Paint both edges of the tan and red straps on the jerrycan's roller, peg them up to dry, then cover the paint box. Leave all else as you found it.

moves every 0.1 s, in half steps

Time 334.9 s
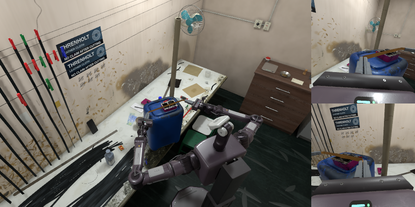C543 R569796567414505551551501586002e702798509 L490798531518503598598495482002e478791386

R449500474499500496500 L442510469502498498500
R451500474494502497500e457502530 L444508469
R449502474489502494500e453500531 L442508469
R449502476485502492500e447500532 L442506471
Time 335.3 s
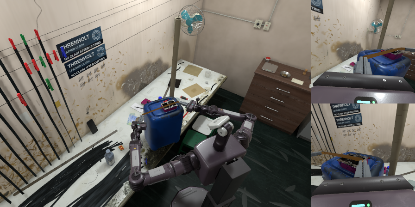C543 R557796561414510551551502586002e692800515 L478800525518502598598494483002e479786382

R454504481477502488500e447494532 L449504474
R462502484474502488500e447486530 L457502475
R470502485477502488500e450484525 L463502478
R475502488485504492500e459486520 L468502481
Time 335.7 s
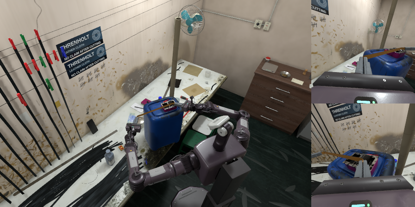C543 R547796557416525548552512584002e680798522 L469801521517502598598494483002e480783381

R483504491 L476502486
R491508495496502497500 L483502489
R504506501 L497502495
R517504507 L510500500
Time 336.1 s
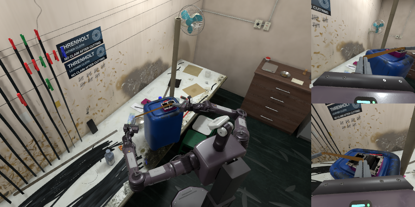C543 R544796556417527548553514584002e676797523 L465801519517502598598494483002e480783380

R529504510504500501500 L521500505
R538508514510500503500 L529500510
R542508516519500509500 L536500514
R546504519526500512500 L540498514
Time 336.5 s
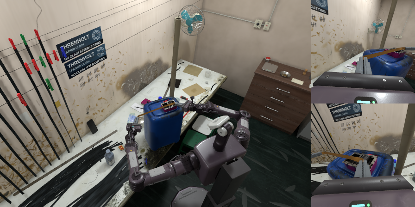C543 R550796558415520549552509585002e684798520 L471801522517502598598494483002e480784381

R556502521525502512500 L546496517
R563502524517500509500 L553496522
R565500528511500506500 L557494523
R564502530507502505500 L557494523
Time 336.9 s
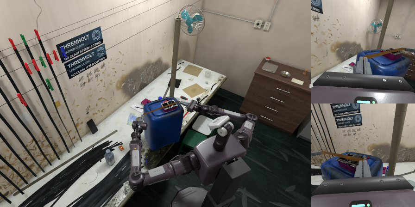C543 R562796563414508551551501586002e696799513 L483800527517502598598494483002e479788384

R565500528503502505500 L557494523498500502500
R563502528499502504500 L557492523497500504500
R563502528 L557490523497498504500
R565502528498500502500 L555492523e495522532
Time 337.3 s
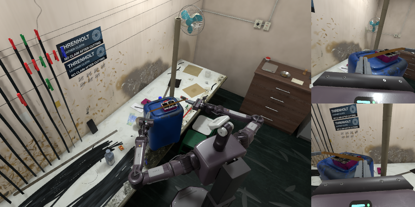C543 R574797569414505551552501586002e705796506 L495798533517503598598496483002e478794389

R565504528498500502500 L557494523500500502500
R565504528500502502500 L557496523499500504500
R562502530500502502500 L555498523
R563500528 L555498523
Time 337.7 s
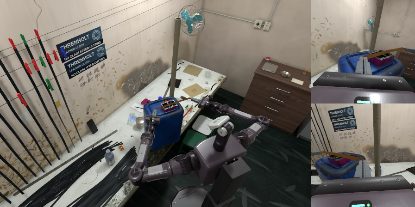C543 R587797575414504551551503586002e712793500 L508797539517504598598497483002e478800397

R565502528 L557500523
R565502528500502502500 L557498523
R563500528 L555500523
R563502528 L555498525498498502500
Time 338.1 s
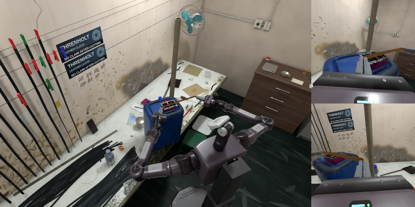C543 R600797581414503551551503586002e716789494 L521796545518504598598498483002e479807407

R563502526 L555500525
R565500528 L555500523498500500500
R565500528 L555502523496500497500
R561502525 L553502522494498497500
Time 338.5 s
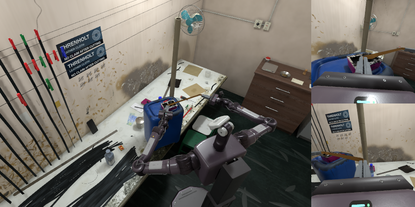C543 R612797587414503551551503586002e718786490 L533796551518506598598497483002e482813419

R553502522 L546500519496498497500
R544502517 L534502513
R531500511 L521502507498500500500
R519500505 L512506504
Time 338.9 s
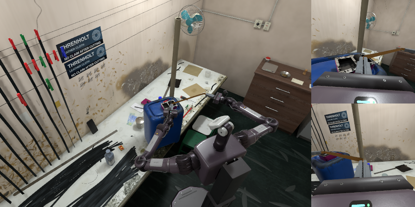C543 R621797591414503551551503586002e719785489 L542796554517508598598496483002e485815428

R506502501 L498506498
R493502495 L483504491
R480500487 L470504483500498500500
R468500481 L461504478502498500500
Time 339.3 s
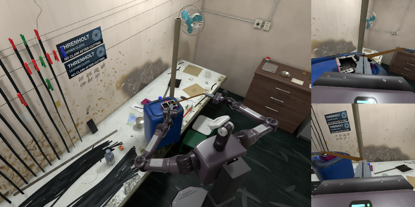C543 R619797590414503551551503586002e719785489 L540796553517508598598496483002e484815426

R459500478 L449502474506498501500
R451500474 L442500471506500503500
R446498472 L438502468504500503500
R446498472 L438502468
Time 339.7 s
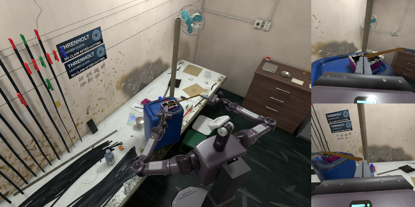C543 R608797585414503551551503586002e718787492 L529796548518505598598498482002e480811415

R446500472 L438502468
R446500472 L436502468
R446500472e484506524 L438502468502498498500
R446500472e482508524 L438502468
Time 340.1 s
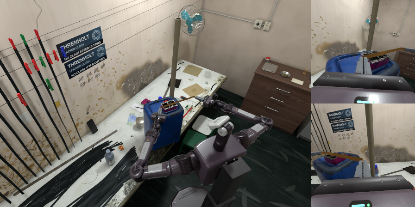C543 R595797579414504551551503586002e714790496 L516797542517505598598497483002e478805403

R448498472500500498500 L438502468
R446504470 L438502468
R448498472 L438504468
R446498472500502498500 L438506468500500498500
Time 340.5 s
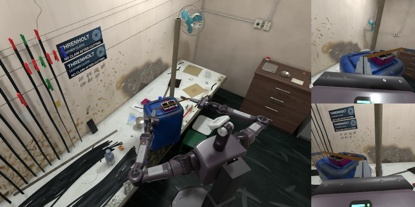C543 R582797573414504551551503586002e709794502 L503797536517504598598497483002e478798393

R446498472503502496500 L438508468503498496500
R447500474 L440508469503498496500
R451500474500502498500 L444508471
R457498477 L449506474500500498500
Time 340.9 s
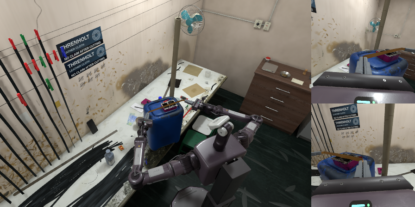C543 R569797567414505551551501586002e702798509 L490799531517503598598495483002e478791386

R470488483500500498500 L463494480
R483480491500500498500 L476484486
R497484495 L487486490500498500500
hold
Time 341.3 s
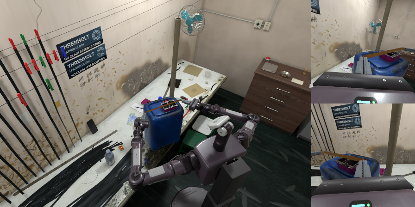C543 R564794564414506551551500586002e698798512 L485797528518502598598494482002e479788384

L499500496
hold
hold
R503500492483492504500 L505488493501502494500
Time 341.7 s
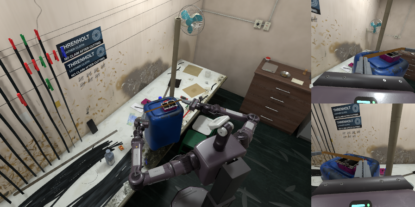C543 R564793564414506551551500586002e698798512 L485796528518502598598494483002e479788384

R504502484467480507500 L516474490502506488500
R513506480454472507500 L536456489503512478500
R523512479448466508500 L558440493505520464500
R532514478448464508500 L577426500505526454500
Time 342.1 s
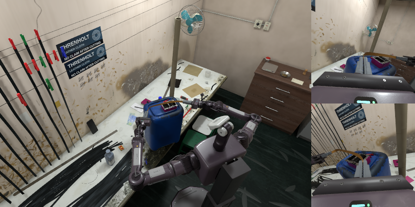C543 R566794561406514530533531589002e701796510 L492787527526496596594478474002e479786383

R538518477448466508500 L589422503506530450500
R540518476452468507500 L594420504506534448500
R540516476456470508500 L594418504504536450500
R538514477456472508500 L594420506501538452500e493546562
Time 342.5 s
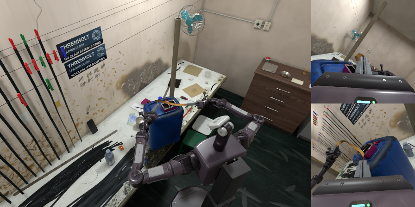C543 R575798556401514501509563577002e704796507 L512769528545480587569446452002e478795391

R538512479458474508500e507502495 L594422506501538454500e497546572
R536510479460478510500 L596424506500538458500e502550583
R534508477462478510500 L596426506498538461500e507546590
R532506477462478510500 L594426506496540463500e513536599
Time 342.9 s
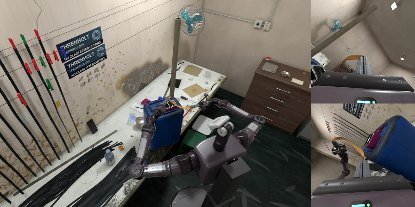C543 R582800551402503480492584553002e706798505 L533752530559463572531429437002e478805409

R532502477462480512500 L594426506493542465500e519528602
R530500476461480516500 L596426506489542466500
R528498476461480516500 L594426506486542470500
R524494477461482518500 L592428506482542473500
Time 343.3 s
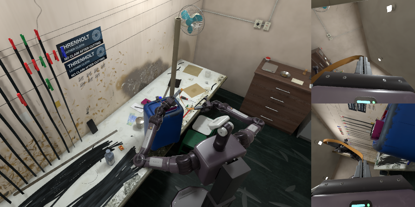C543 R589800547407485467476594524002e706803503 L554735532569451554491420440002e484809432

R520490477461484520500 L592430506479542477500
R518486474460484522500 L592432508475544480500
R516482474462484525500 L590434508470542485500
R512484477468486523500 L576444505469536489500
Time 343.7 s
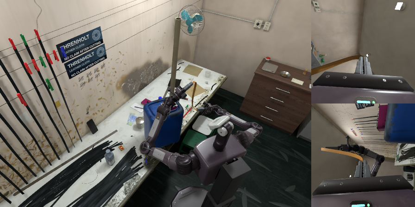C543 R593797542416459464459591492002e704815499 L575719534577450540462414465002e494804454

R509486483475490518500 L555460500475526494500
R503492490486494510500 L527480498486514498500
hold
hold
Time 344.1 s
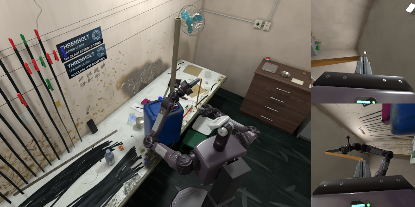C543 R594795540422448465452585479002e702822496 L583714535580453536456412481002e499799460

hold
hold
hold
hold
